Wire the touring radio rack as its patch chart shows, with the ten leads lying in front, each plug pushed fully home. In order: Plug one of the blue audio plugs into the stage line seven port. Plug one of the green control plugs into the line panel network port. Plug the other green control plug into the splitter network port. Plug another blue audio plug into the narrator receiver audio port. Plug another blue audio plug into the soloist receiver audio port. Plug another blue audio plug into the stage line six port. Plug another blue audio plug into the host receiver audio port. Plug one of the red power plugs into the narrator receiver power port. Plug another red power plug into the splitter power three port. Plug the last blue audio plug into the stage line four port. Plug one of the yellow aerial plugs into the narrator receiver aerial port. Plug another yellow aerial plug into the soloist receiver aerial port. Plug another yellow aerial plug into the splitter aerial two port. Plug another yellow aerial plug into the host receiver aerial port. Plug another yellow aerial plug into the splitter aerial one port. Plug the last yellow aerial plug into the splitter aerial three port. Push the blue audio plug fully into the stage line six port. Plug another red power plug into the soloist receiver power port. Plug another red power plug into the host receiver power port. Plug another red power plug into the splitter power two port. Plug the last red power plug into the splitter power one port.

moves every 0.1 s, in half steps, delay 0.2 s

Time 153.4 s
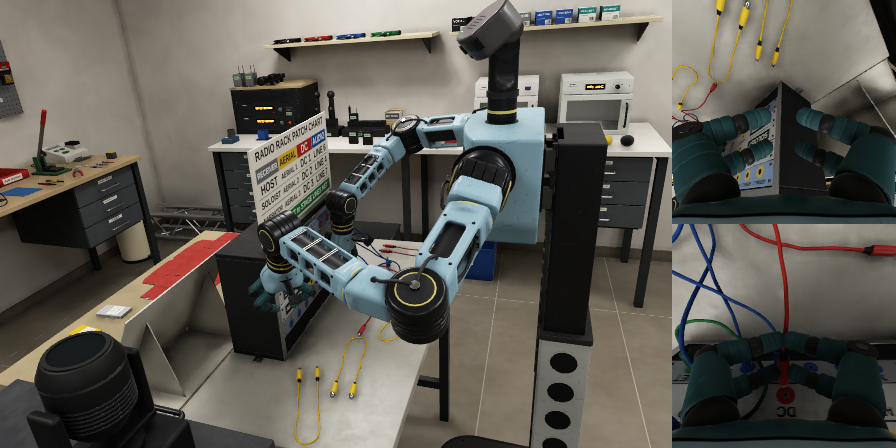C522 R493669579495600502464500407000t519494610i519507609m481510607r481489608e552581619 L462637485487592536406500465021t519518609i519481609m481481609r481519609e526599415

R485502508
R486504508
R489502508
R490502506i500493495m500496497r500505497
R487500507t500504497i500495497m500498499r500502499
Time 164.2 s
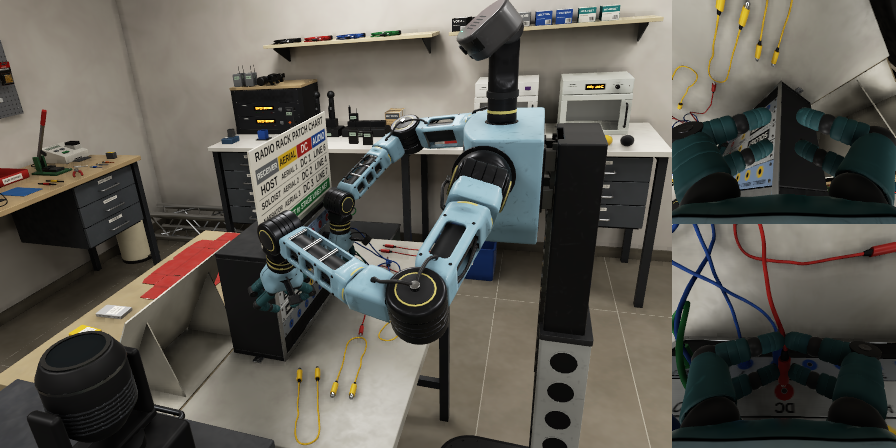C522 R492669579496600501468500405000t519493609i519508609m481511608r481488608e551581618 L461637485487592536406500465021t519518609i519481609m481481609r481519609e525599415

R491502504
R495502504
R498500504
Rt500503498i500494497m500497498r500503499
Ri500495497m500498499r500502499
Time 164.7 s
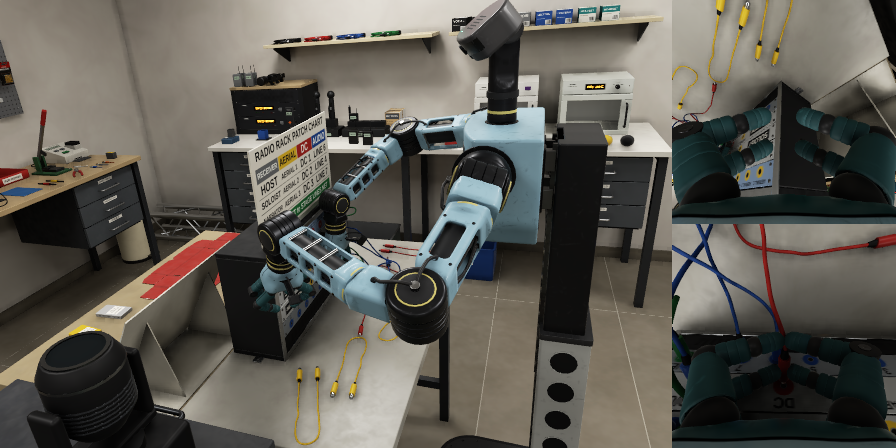C522 R490670580496600501468500405000t519493609i519508609m481510608r481490607e550582617 L462637485486592536406500465021t519518609i519481609m481481609r481519609e525599415

hold
Rt500503498i500495497
hold
R504500500501500503500
R513500498
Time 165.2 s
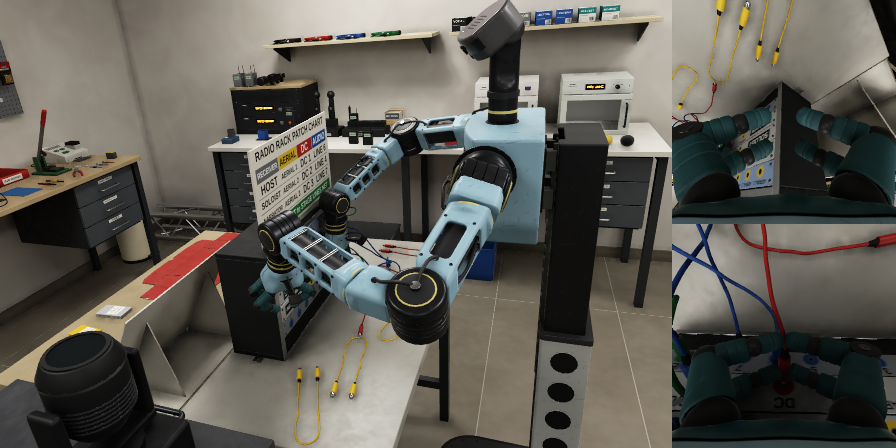C522 R490670580496600502468500405000t519493609i519508609m481511608r481489608e550582617 L462637485486592536406500465021t519518609i519481609m481481609r481519609e525599415

R521502495502500505500
R527502492502500505500
R527500492501500507500
R523500492502500505500
R516500495
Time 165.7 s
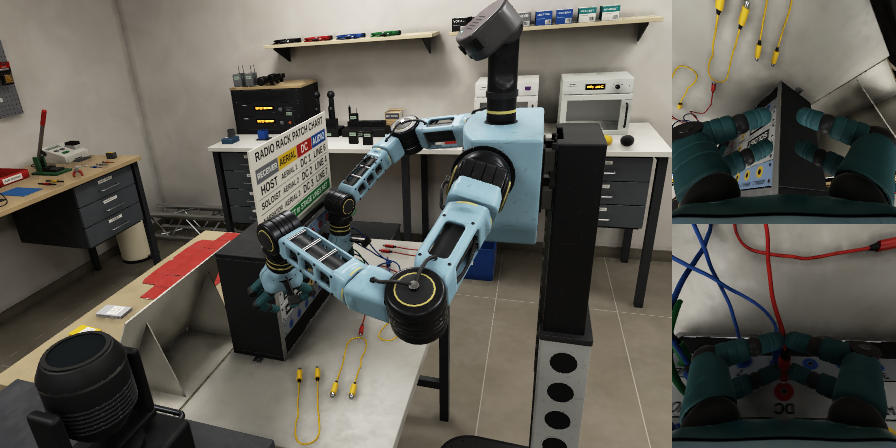C522 R493670579492600503468500405000t519493609i519508609m481511608r481489608e552581619 L461637485487592536406500465021t519518609i519481609m481481609r481519609e525599415

R511500497501500503500
hold
hold
hold
R498496504
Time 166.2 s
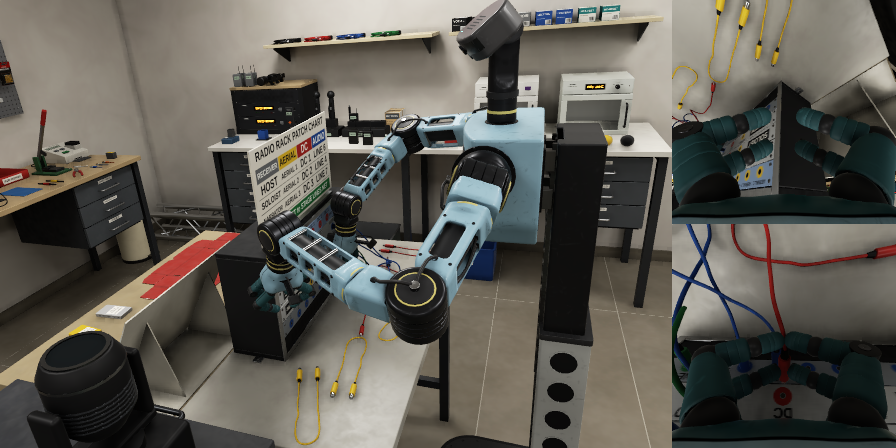C522 R495671578490599503468500405000t519493609i519508609m481511608r481489608e553580620 L461637485487592536406500465021t519518609i519481609m481481609r481519609e525599415

R490494506499502497500
R485494508
R482494508499504497500
R485494508
R490496506
R495498504
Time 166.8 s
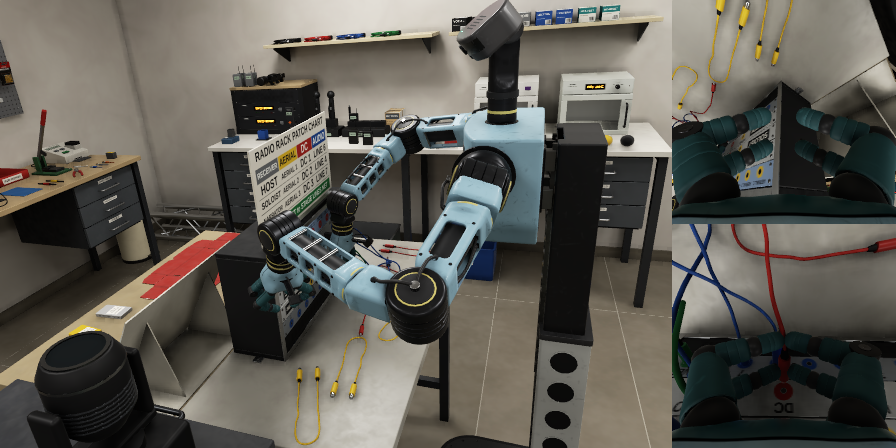C522 R492670579492600503467500406000t519493609i519508609m481511608r481489608e552581619 L461637485487592536406500465021t519518609i519481609m481481609r481519609e525599415

hold
hold
hold
R502498501
R499496502
R498496504
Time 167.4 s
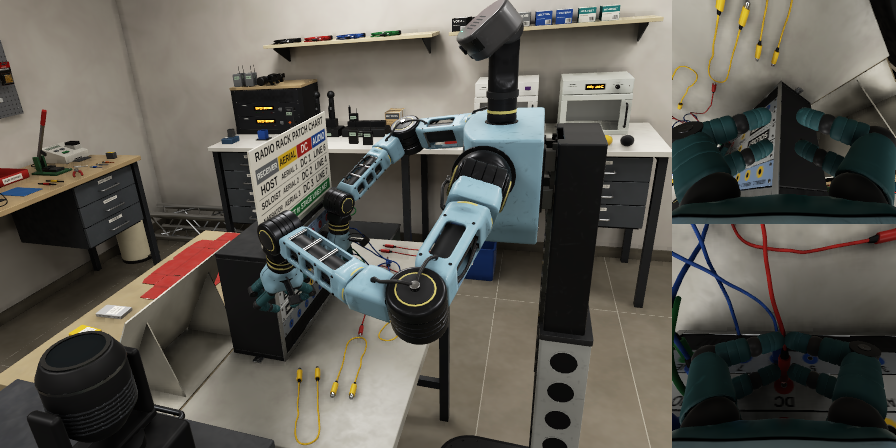C522 R491669580492600503466500406000t519493609i519508609m481511608r481489608e551581619 L461637485487592536406500465021t519518609i519481609m481481609r481519609e526599415

R495498504
R495500504
R495500504
hold
hold
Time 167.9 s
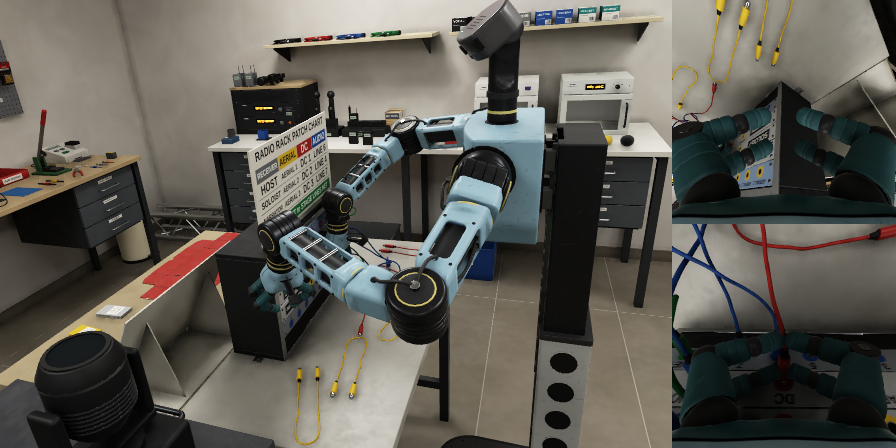C522 R489669580492600503466500406000t519493609i519508609m481511608r481489608e551581618 L462637485486592536406500465021t519518609i519481609m481481609r481519609e525599415

hold
R502498501
R504498500e498496499
R506498501e498492499
hold
R502496501
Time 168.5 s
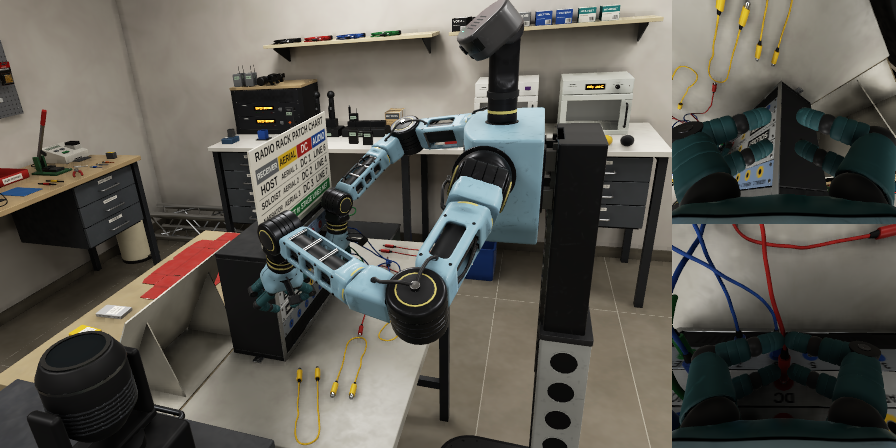C522 R490669580492600503466500406000t519493609i519508609m481511608r481489608e551581618 L461637485487592536406500465021t519518609i519481609m481481609r481519609e525600415

R499498502
R498498504
R497498505
Rm500497498
R498500504
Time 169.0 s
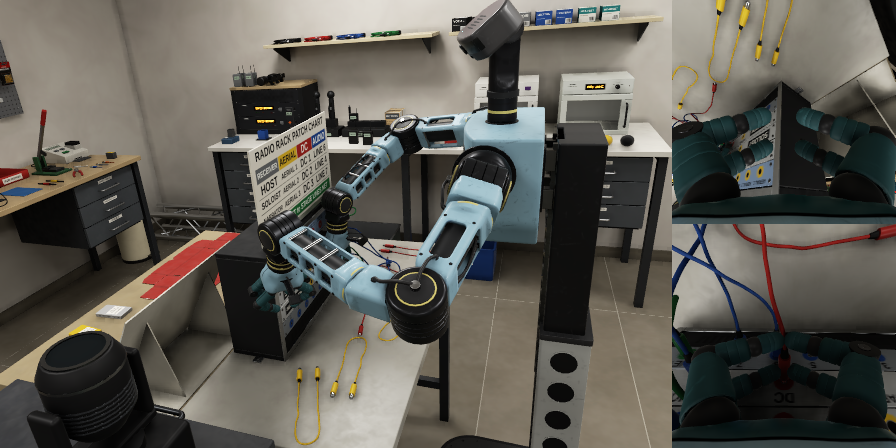C522 R489669580492600503466500406000t519493609i519508609m481511608r481489608e551580618 L462636485486592536406500465021t519518609i519481609m481481609r481519609e525599415

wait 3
R498498504
R498500504
R495500504
R494500506
hold
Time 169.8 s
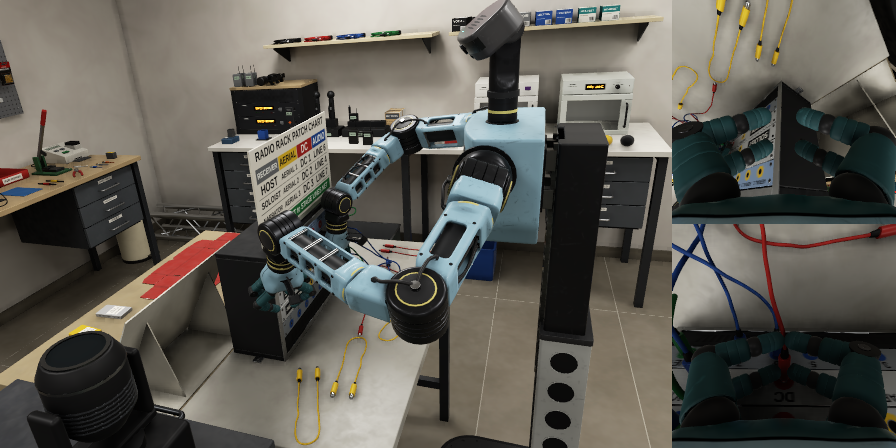C522 R489669580492600503466500406000t519493609i519508609m481511608r481489608e550581617 L462637485486592536406500465021t519518609i519481609m481481609r481519609e525599415

R495500504
hold
hold
hold
hold
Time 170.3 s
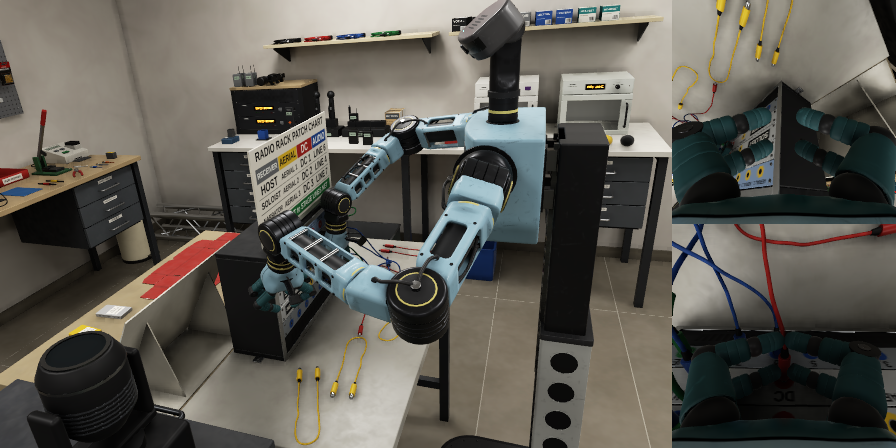C522 R489669580491600503466500406000t519493609i519508609m481511608r481489608e550581617 L462636485486592536406500465021t519518609i519481609m481481609r481519609e525599415

R495500504
R493500505
R492500507
R489500508
R485500510i500494496m500496498r500503498
R486500508i500495497m500497499r500502499
R486500508
hold
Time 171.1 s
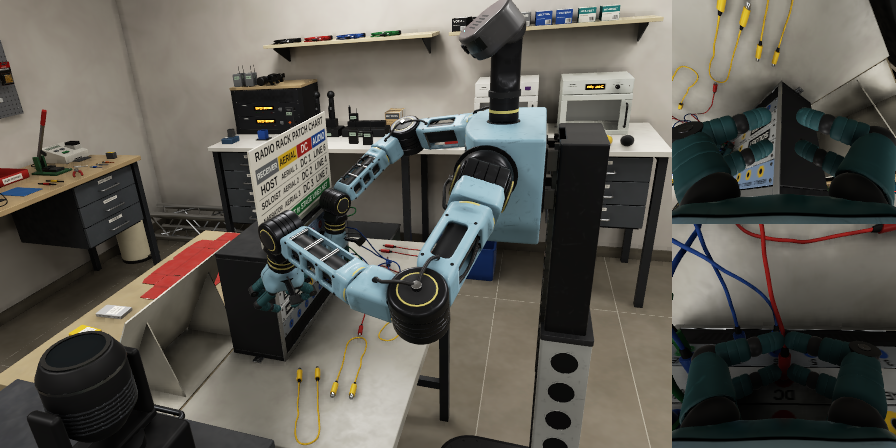C522 R487669581491600503466500406000t519493609i519508609m481510608r481490607e550581616 L462636485486592536406500465021t519518609i519481609m481481609r481519609e525599415

hold
hold
hold
R501500503
R506498501
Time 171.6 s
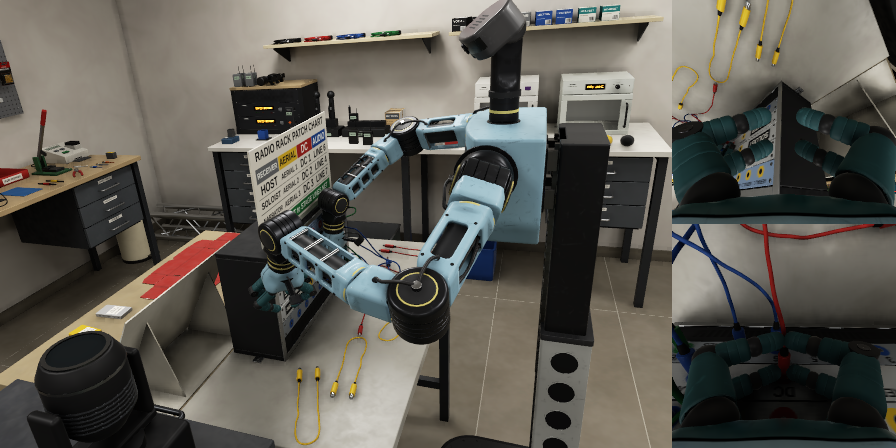C522 R487669581491600503466500406000t519493609i519508609m481510608r481489608e550581616 L462636485486592536406500465021t519518609i519481609m481481609r481519609e525600415

R509498500
R509500500
hold
hold
hold
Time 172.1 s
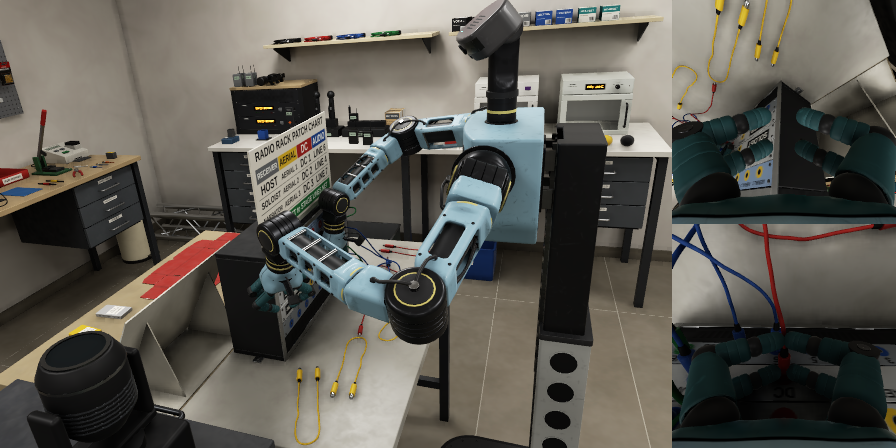C522 R487669581491600503466500406000t519493609i519508609m481510608r481489608e550581617 L461637485487592536407500465021t519518609i519481609m481481609r481519609e525599415

Rt500501499i500497498m500498499r500501499
Rt500497500i500502499m500502500r500498500
Rt500491500i500508500m500506501r500494501
Rt500490500i500509500m500507501r500494501
Rt500492500i500508500m500506501r500494501
Rr500495501
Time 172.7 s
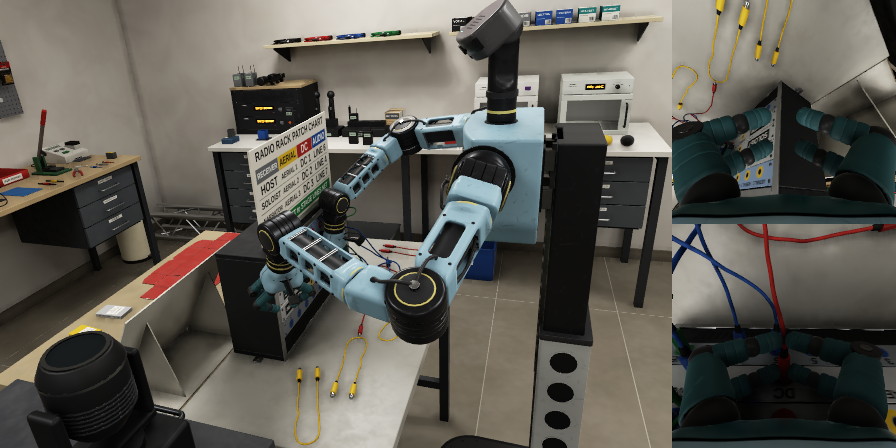C522 R488669581492600503466500406008t519488609i519512609m481513608r481486608e550581617 L461637485487592536406500465021t519518609i519481609m481481609r481519609e526599415

Rt500499500i500502500m500501500
hold
R504494500
R509484500
R515472497
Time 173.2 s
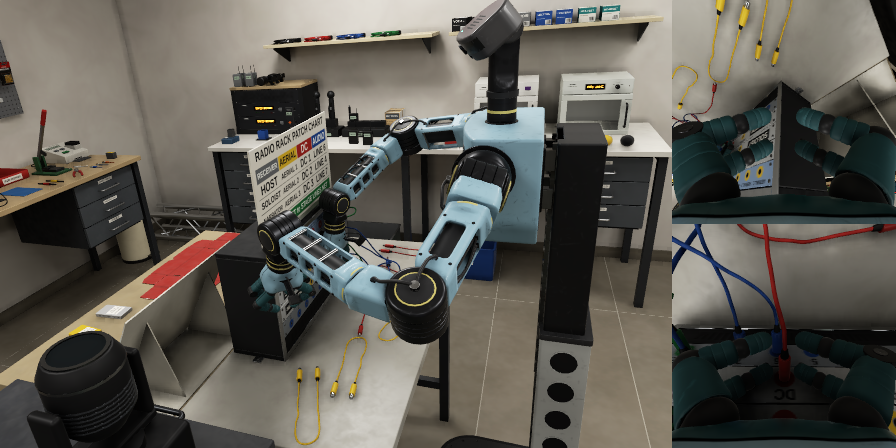C522 R488669581492600503466500406019t519482609i519518609m481518609r481481609e550581617 L461637485487592536406500465021t519518609i519481609m481481609r481519609e526599415

R524460493497500496500r500500501
R537456479498500492500
R548460462497500489500r500501500
R553474440497486489500e494484494
R555496420497458489500e484494480
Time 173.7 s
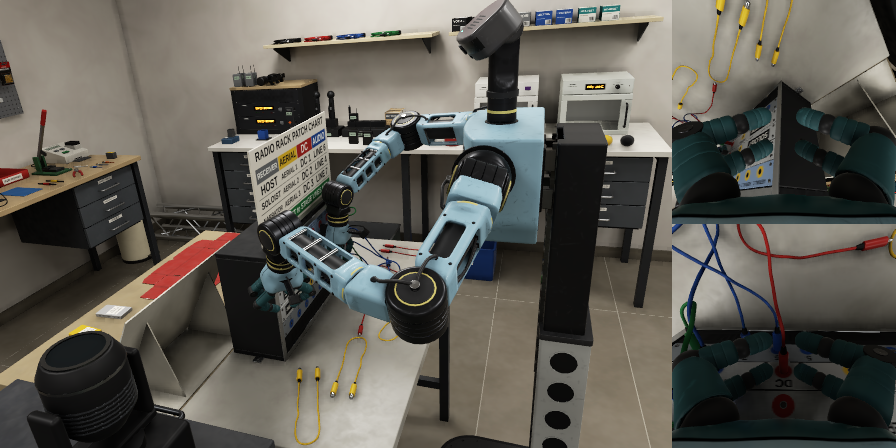C522 R493662578495600502466500406019t519482609i519518609m481518609r481481610e552577620 L461637485487592536406500465021t519518609i519481609m481481609r481519609e526599415

R547516414499428490500r500501499e475506466
R534528421499404493500e474518461
R522534430499390497500e475524459
R513536439498384499500e476522457
R510536439498382499500e474520452
